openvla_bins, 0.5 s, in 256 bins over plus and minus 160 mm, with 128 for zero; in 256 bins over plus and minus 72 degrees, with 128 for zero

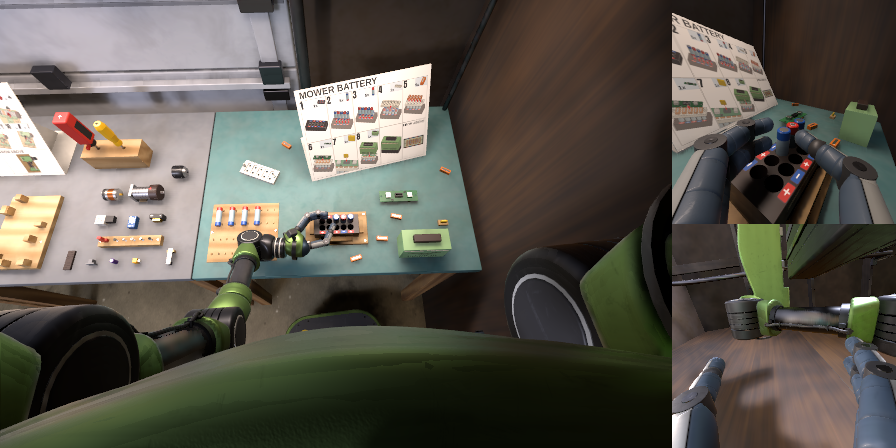R 229 248 459, 3 -25 -97, 9 97 -24, 126, tips 0 -75 146, 12 74 147, -12 74 147. L -25 -7 916, 80 -56 23, 60 75 -29, 23, tips 0 21 145, 12 -20 146, -12 -20 146. Base. Head -7 68. Camera 1794, 0 -37 -93

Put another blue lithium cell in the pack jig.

128 128 128 128 128 128 255 128 128 128 128 128 128 128 128 128 108 126 131 118 122 129 49 128 129 128 128 128 128 128 128 128 128 128 128 128 128
